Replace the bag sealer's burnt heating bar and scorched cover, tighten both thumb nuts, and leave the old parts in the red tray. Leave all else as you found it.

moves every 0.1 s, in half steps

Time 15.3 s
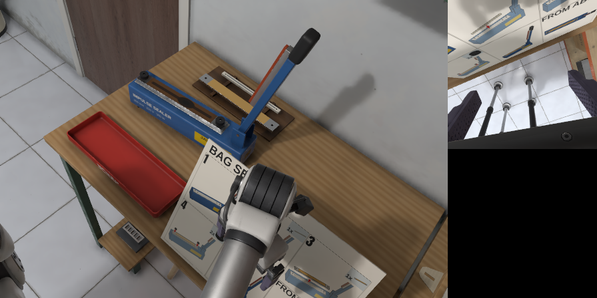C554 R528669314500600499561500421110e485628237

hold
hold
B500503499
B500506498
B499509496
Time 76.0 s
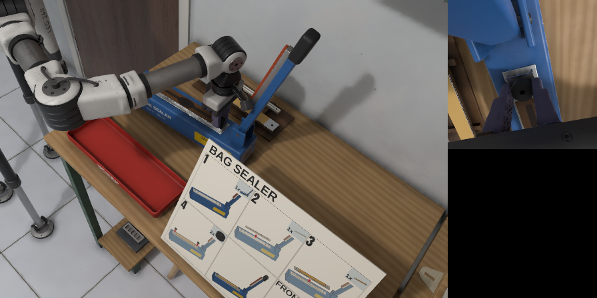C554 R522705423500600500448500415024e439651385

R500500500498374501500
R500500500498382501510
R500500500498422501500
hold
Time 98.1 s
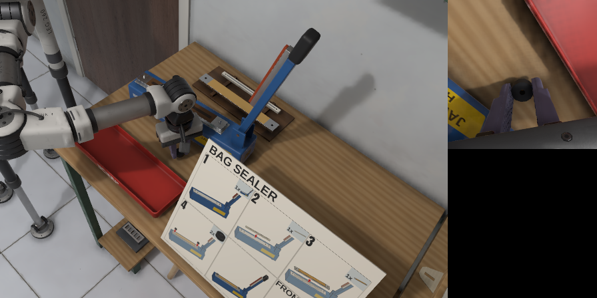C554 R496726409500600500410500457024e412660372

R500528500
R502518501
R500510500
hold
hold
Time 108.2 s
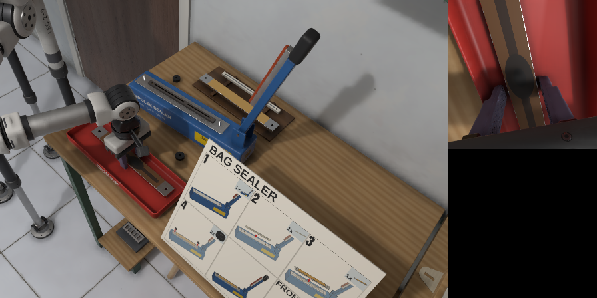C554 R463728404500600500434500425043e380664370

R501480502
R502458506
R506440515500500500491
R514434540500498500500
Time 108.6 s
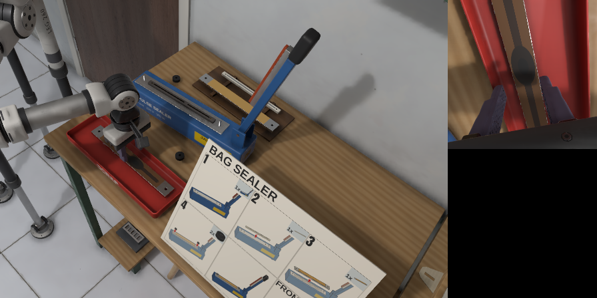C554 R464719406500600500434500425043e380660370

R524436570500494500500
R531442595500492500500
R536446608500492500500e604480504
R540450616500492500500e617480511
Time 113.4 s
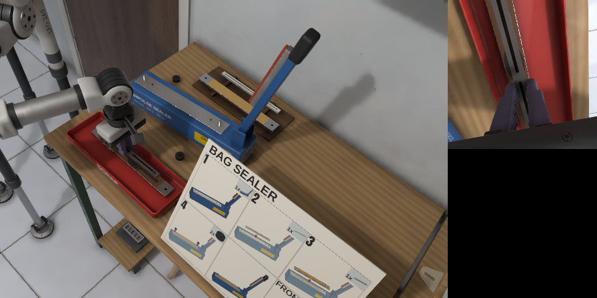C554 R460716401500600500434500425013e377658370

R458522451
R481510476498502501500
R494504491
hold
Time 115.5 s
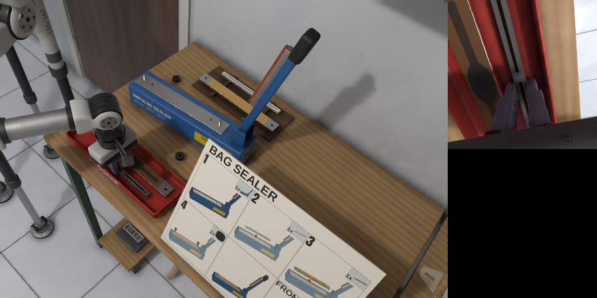C554 R456727396500600500433500425013e368664372

R498514501
R500508500
hold
hold
R500508500502498499510
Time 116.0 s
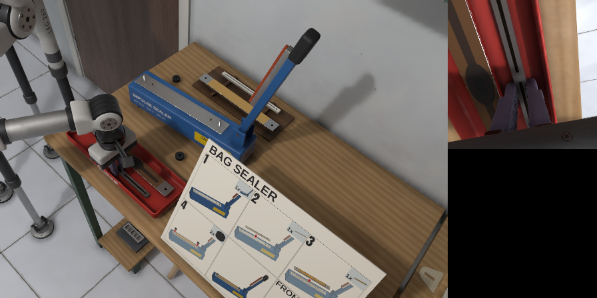C554 R456728396500600500433500425013e369665372

R500508500502498499509
hold
R500508500500500500500
hold
hold
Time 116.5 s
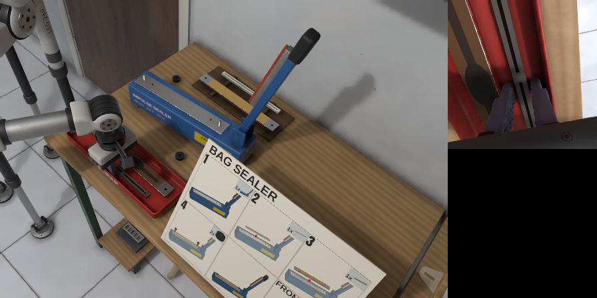C554 R456728396500600500434500425022e368665372

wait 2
R499494498
R500480500
R502454501
R506436507
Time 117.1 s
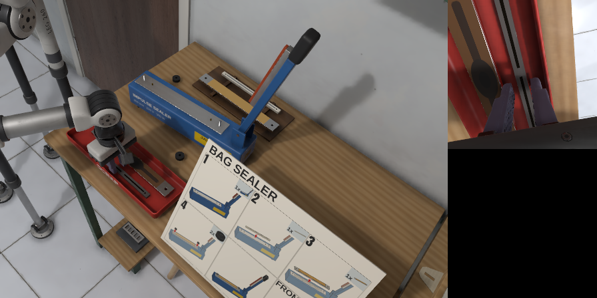C554 R456723396500600500434500425022e368663372

R523432523
R543440545500500500512
R564448570
R578454587e622478491
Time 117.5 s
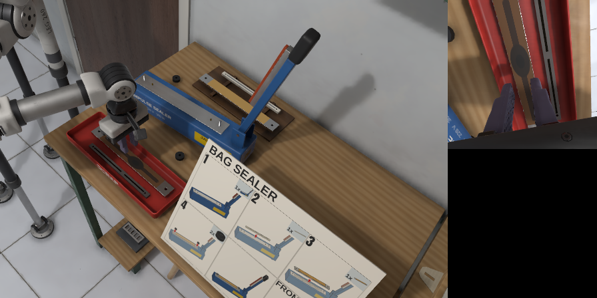C554 R465711406500600500434500425022e379656370

R587460597e638482499
R590464599
R590468601
R590474601
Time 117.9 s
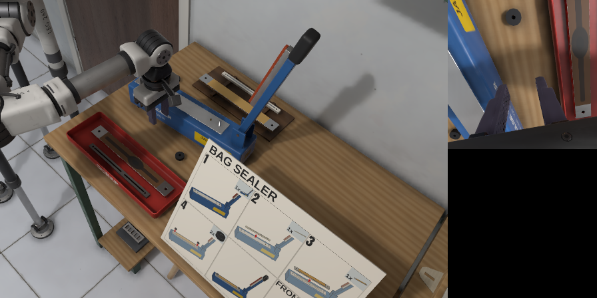C554 R483704426500600500434500425034e407652371

R592482600
R592490600
R591500603
R590510601
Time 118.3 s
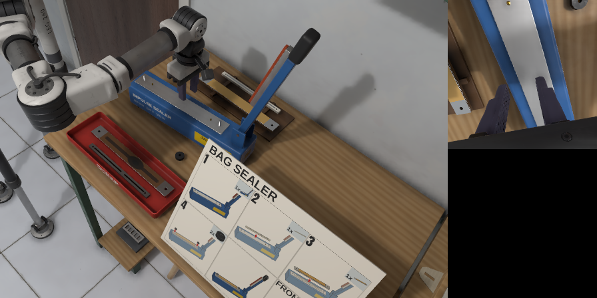C554 R501702446500600500434499425034e434648381

R592522600502502499500
R592530598
R589538597
R588544593
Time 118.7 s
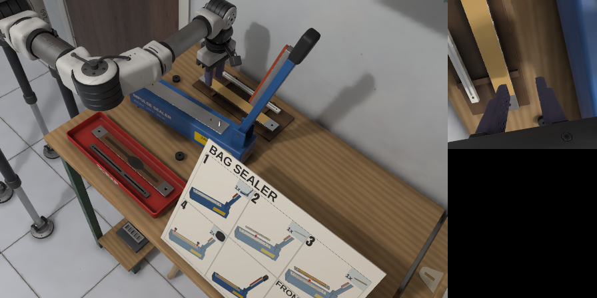C554 R519708466499600500433500426034e455650398

R585546589
R579544583
R560534563
R542522541
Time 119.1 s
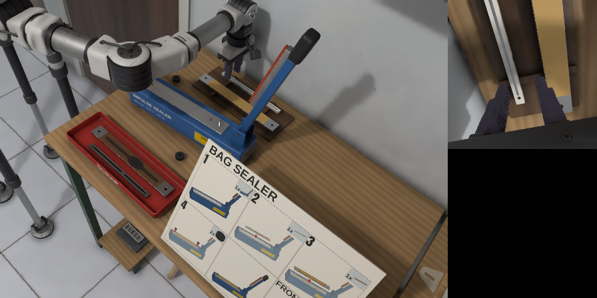C554 R533716482499600500433499426034e469654417

R521512517
hold
R501502498499500498500
R499500498
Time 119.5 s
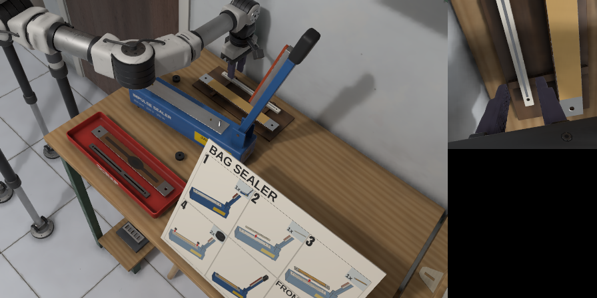C554 R535717483500600500433500426034e470655420

hold
R503500495
R512502489
R525504477
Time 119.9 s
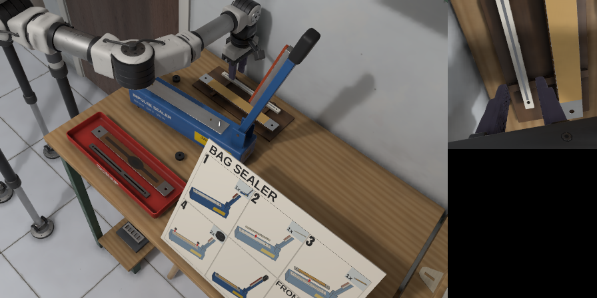C554 R536717482500600500433500426034e470655419

R539508465
R547512457
R548516454
R539520465
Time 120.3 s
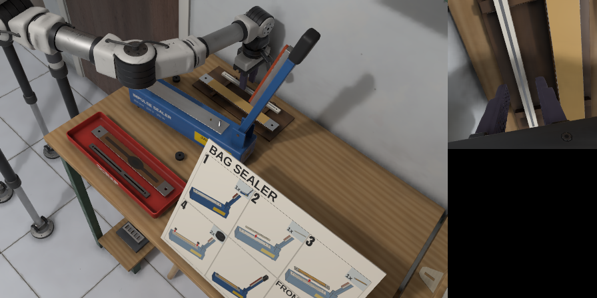C554 R545720473499600500433500426034e471656421

R524526479
R512526491
R505520495
R501512498
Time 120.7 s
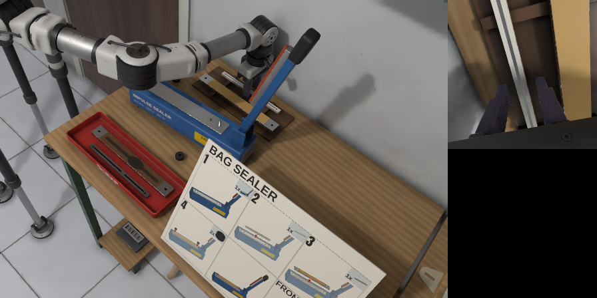C554 R548724472500600500433500426034e472659423

hold
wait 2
R500500500500500500466
hold
hold
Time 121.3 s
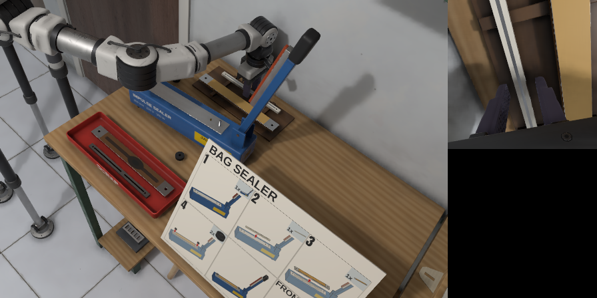C554 R548725472500600500433500426027e471659422

hold
hold
hold
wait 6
R499492502
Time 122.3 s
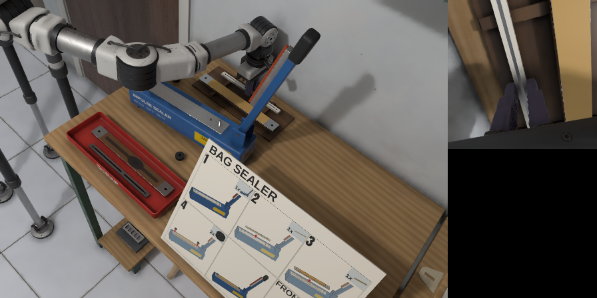C554 R547725472500600500433500426013e471659422

R498480501
R490462494e495486487
R476448486500498500500e486480471
R449446472500496500500e468478440
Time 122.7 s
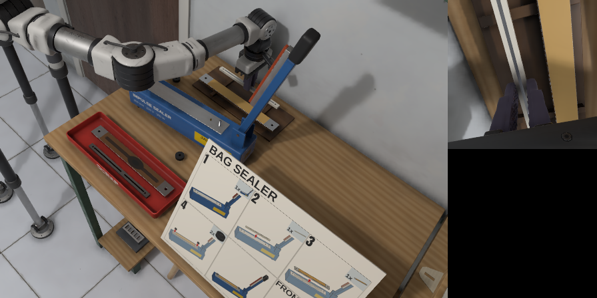C554 R544717470500600500434500425013e470657420

R423450458500494500500
R405456446500494500500
R396460442501494502500
R391462439501494502500
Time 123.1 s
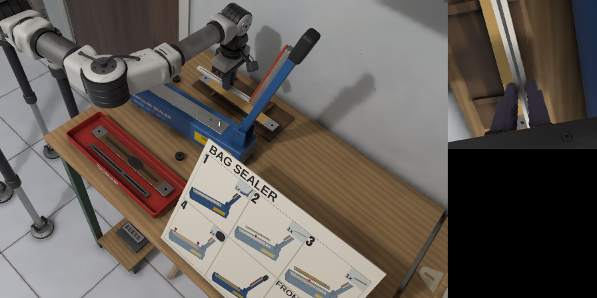C554 R526708459501600500437501423013e458652402

R389462440501492502500
R389464440501492502500
R392466441501494504500
R403478447499496504500
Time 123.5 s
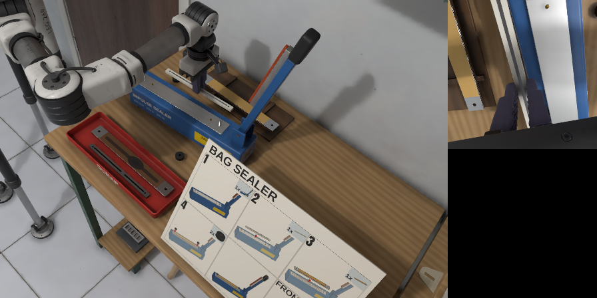C554 R504701447501600500440501420013e440648386

R420492455499496502500
R449512470
R473524484
R491526496
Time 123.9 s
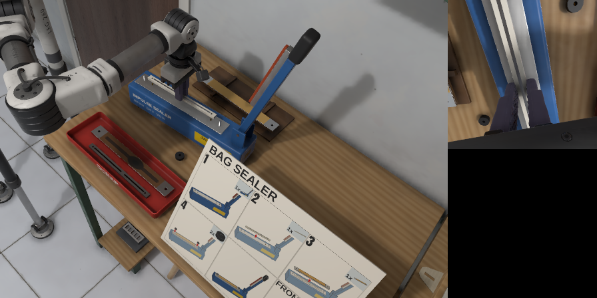C554 R495703442500600500441500419013e429648379

R498518499
R500510500
hold
R500500500
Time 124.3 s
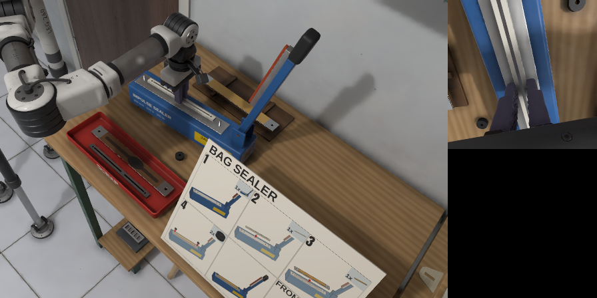C554 R495705442500600500441500419013e429650379

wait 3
R501500502
R501502502
R501506502
R500510500
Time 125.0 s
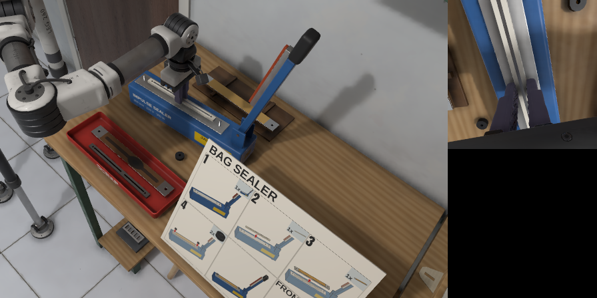C554 R495705442500600500441500419013e429650379

R500514500
R500514500
R500512500
R500508500
hold
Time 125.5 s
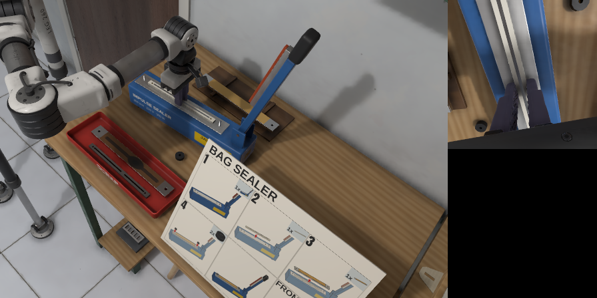C554 R495707442500600500442500419013e429651379

hold
R500510500500500500512
hold
hold
hold
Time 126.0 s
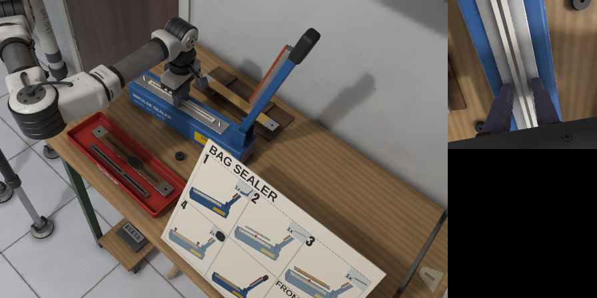C554 R495708442500600500442500419025e429651379

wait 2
R500492500
R501480502
R508462508
R518458520500502500529
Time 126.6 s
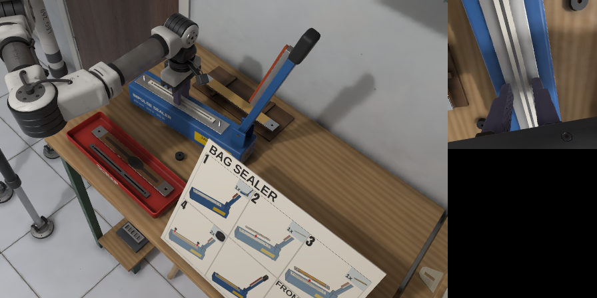C554 R495705443500600500442500419025e430649379

R541474545500504500500e556494533
R561502569500506500500e581504551
R576528588500508500500
R582544592500510500500
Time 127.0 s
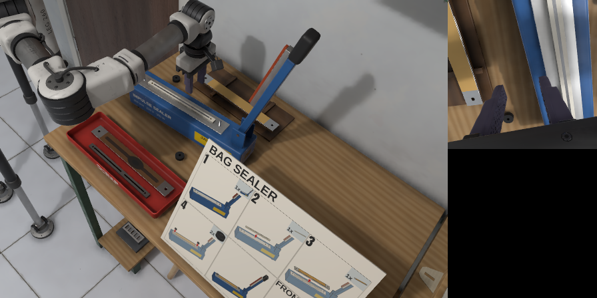C554 R506703455500600500438500421049e444649388

R579554591500510500500
R573558582500508500500
R557548562501506498500
R537534540501504498500
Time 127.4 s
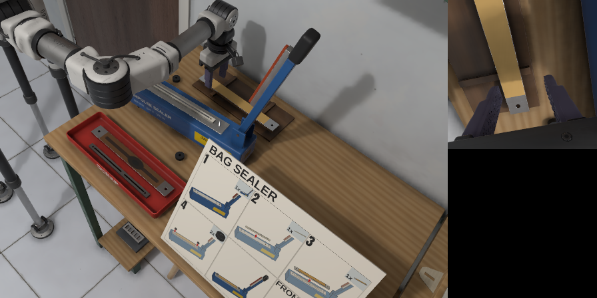C554 R520714471499600500434499425054e460654404

R519516518
hold
hold
hold
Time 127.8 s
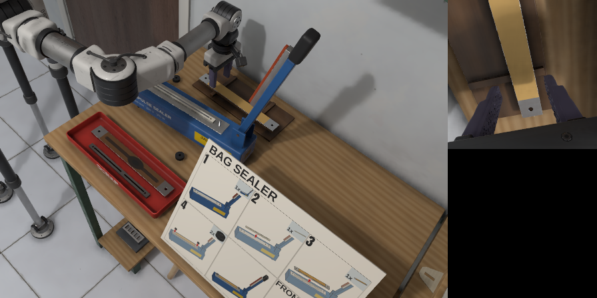C554 R522716474500600500433500426054e462655406

R508502492
R518506481
R534510464
R548512454
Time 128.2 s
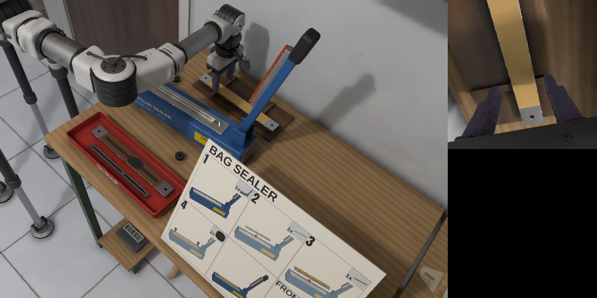C554 R526717470500600500433500425054e462655406

R555514449
R551518452
R539524465
R522528480
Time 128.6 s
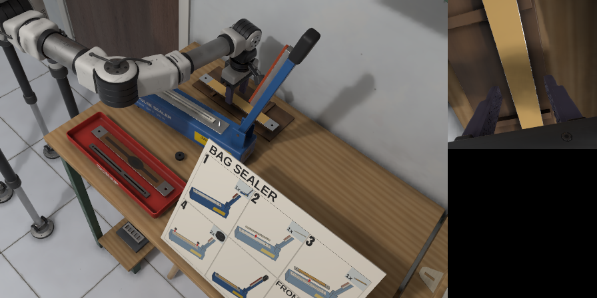C554 R535720461499600501433500426054e463657407

R508526492
R503520497
hold
hold
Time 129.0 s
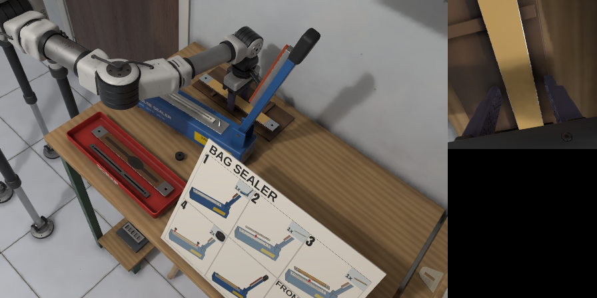C554 R537725460500600501433500425054e463659408

hold
R499500498499500498460
R499500498499500498460
R500500500500500500460
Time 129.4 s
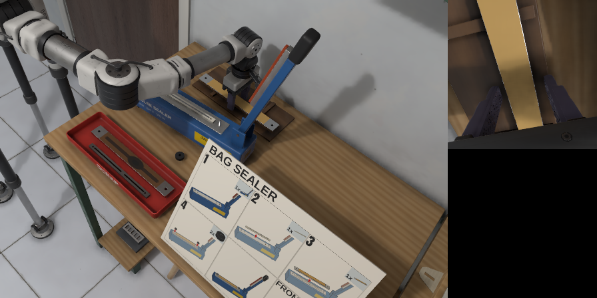C554 R537725460500600500433501425054e463659407

hold
R500500500500500500460
R500500500500500500463
hold
hold
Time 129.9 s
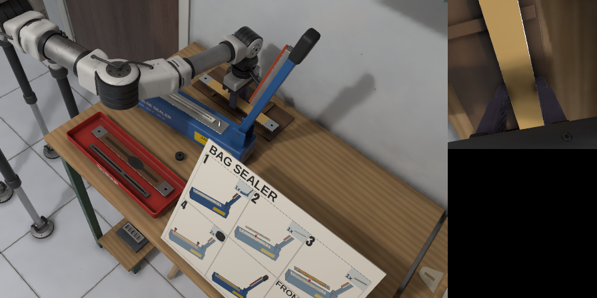C554 R537725460500600500433500425033e463659407

hold
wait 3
R500490500
R498478499
R489460497
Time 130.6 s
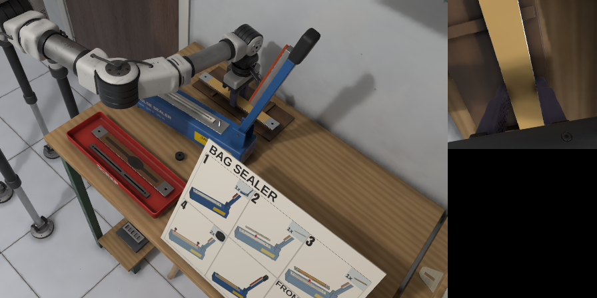C554 R537722460500600500433500425033e463658407

R473446492500498500500
R447438485500494500500
R420438477500492500500
R399444468501490502500e434478430
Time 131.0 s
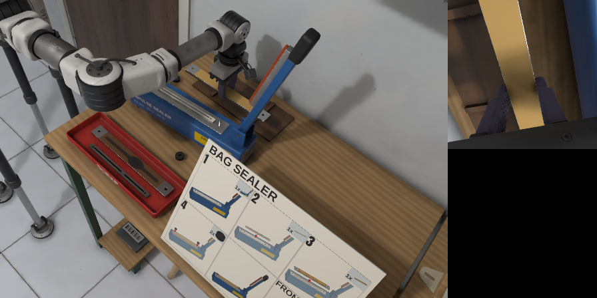C554 R525710456501600500436501423033e456652399

R391446462501490502500
R390450456501492502500
R392452451499492502500
R407464452
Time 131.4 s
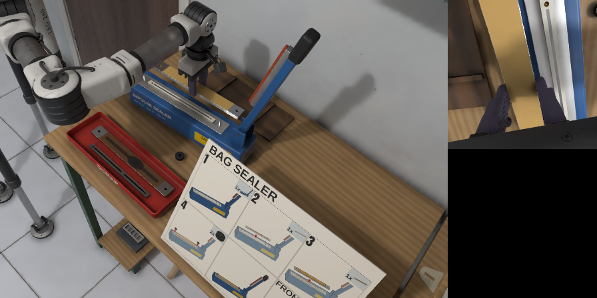C554 R503700447501600500441500419033e440647385

R424480456
R451504469
R475520484
R490524494
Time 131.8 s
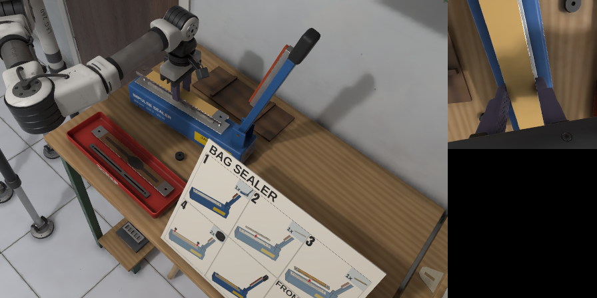C554 R495701442500600500441500419033e429647379

R498518499
hold
hold
hold
R500500500500498500500
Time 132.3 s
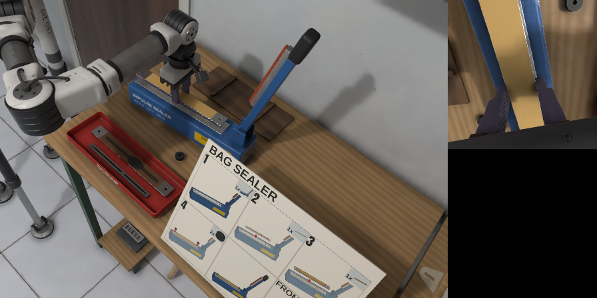C554 R494703442500600500441500419033e429648379

R501502502
R501506502
R501510502
R500514500
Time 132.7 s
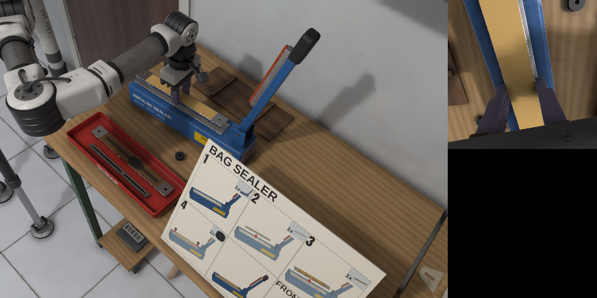C554 R494705442500600500442500418033e429649379

R500514500
R500514500
R500514500
R500512500
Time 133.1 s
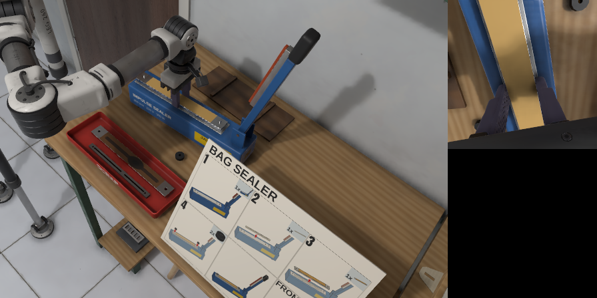C554 R494708442500600500442500418033e429650379

R500508500
R500506500
hold
hold
R500506500500500500513
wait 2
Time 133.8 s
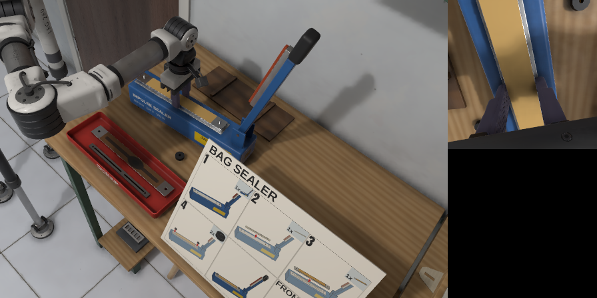C554 R494708442500600500442500418033e429651379

hold
hold
hold
hold
hold
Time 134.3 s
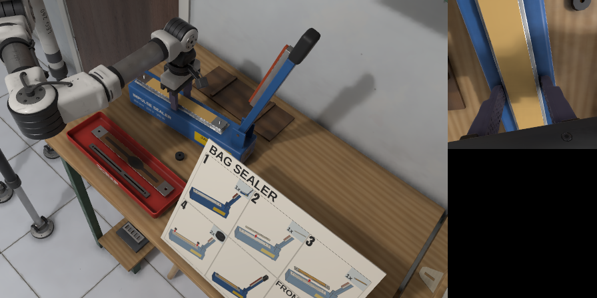C554 R494709442500600500442500418046e429651379

R500490500
R499478498
R499464490
R498458478
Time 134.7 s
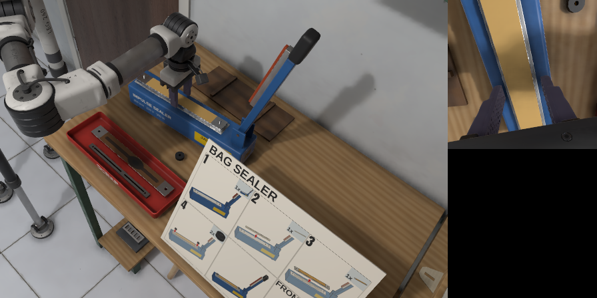C554 R494704441500600500442500418046e429649379

R494472446
R491498416
R491526393
R496548389
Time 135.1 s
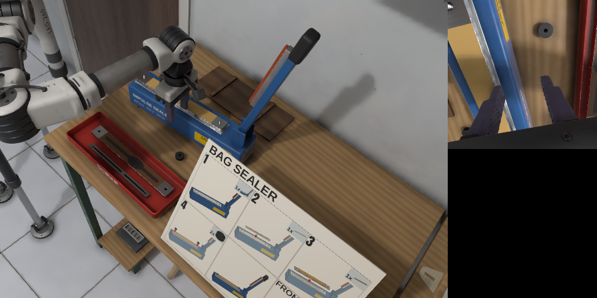C554 R493704424500600500442500418046e419649375

R505568401
R513578422e475548490
R516568450
R512548474
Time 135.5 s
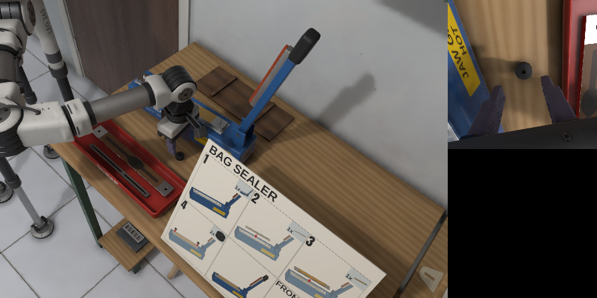C554 R495718410500600501442500418046e412658372

R508524490
R503508497
hold
hold
R500504500500506500500
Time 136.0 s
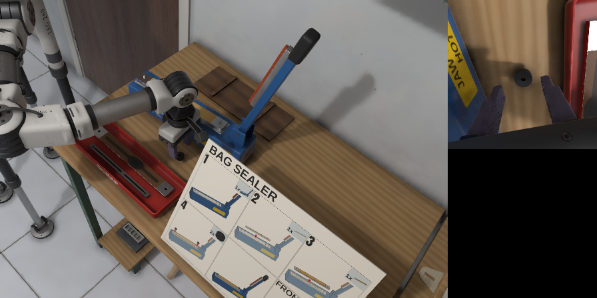C554 R496720409500600500442500418046e413659372

R498512501500510500500
R498522501500514500500
R498530501500516500500
R500532500500512500500
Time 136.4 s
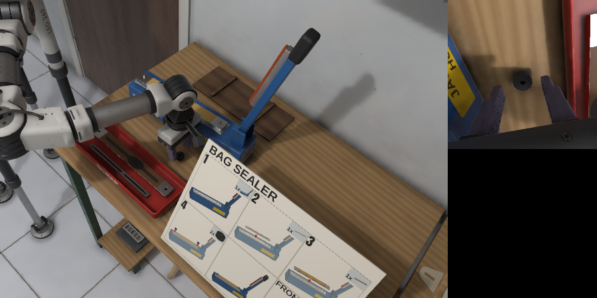C554 R496724409500600500435500424046e413661372

R500530500500508500500
R500522500
R500514500
R500506500
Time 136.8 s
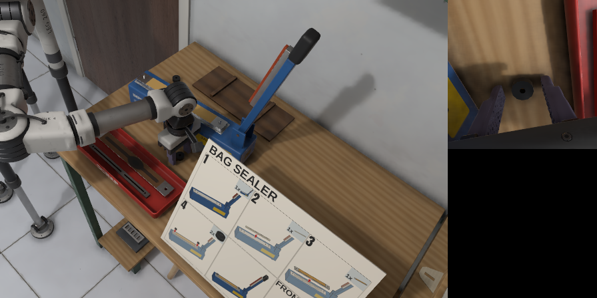C554 R496728409500600500433500426046e413663373

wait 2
R500500500500500500460
R500500500500500500460
R500500500500500500460
R500500500500500500460
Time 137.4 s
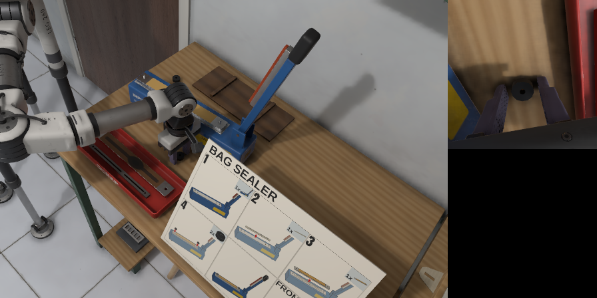C554 R496729409500600500433500426031e413663373

R500500500500500500469
hold
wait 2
R500490500
R500478500
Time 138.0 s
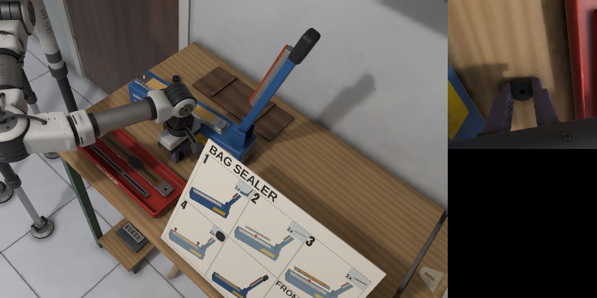C554 R496728409500600500433500426024e413663373

R504454501500496500500
R513434503500492500500
R530414511500484500500
R547406521500474500500
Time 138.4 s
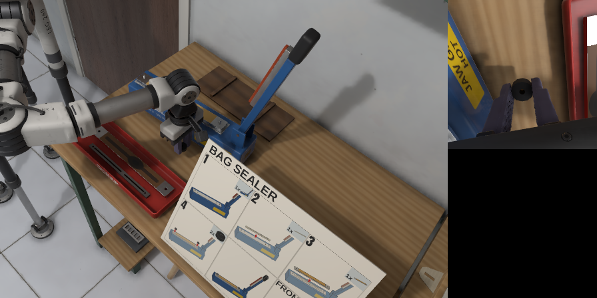C554 R498716410500600500437500423024e415657373

R564408533500464500500
R577416540500458500500
R582430547500454500500
R579442548499452498500
